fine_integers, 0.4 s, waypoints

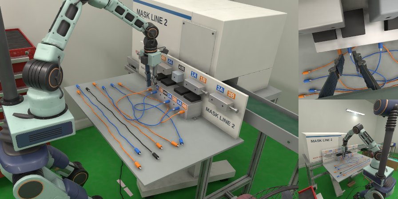R 565 84 85, 9 1 -100, 12 -99 0, 30. Base. Camera -151 -991 696, 48 73 -48, 85 -53 5
56490,8436,8538,-31241,-1912,-1435,3034,0,0,0

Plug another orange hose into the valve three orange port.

50439,16561,9747,-29807,-8844,-1455,3034,6,1,0
